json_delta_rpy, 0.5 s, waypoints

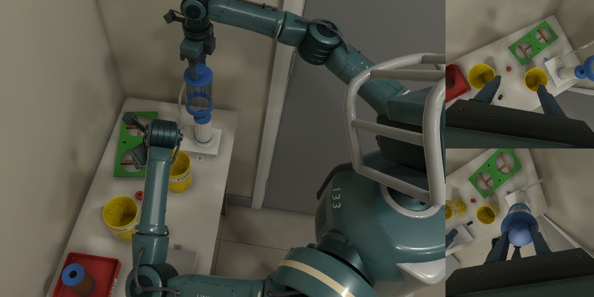R 618 -128 352, 2 1 -100, 30 -96 0, 43. L 569 123 265, 42 -9 -90, -19 -98 0, 76. Base. Camera 89 439 1106, 34 -44 -83, -78 -62 1

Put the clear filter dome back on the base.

{"right": {"position": {"x": -3.4, "y": -3.1, "z": -100.2}, "rotation": {"roll": -0.1, "pitch": 0.5, "yaw": 0.2}, "grip": 0.30}, "left": {"position": {"x": 0.1, "y": 4.2, "z": 1.4}, "rotation": {"roll": 0.2, "pitch": 0.1, "yaw": 0.3}}, "base": {"forward": 0.1, "left": 0.0, "turn_left": 0.0}}
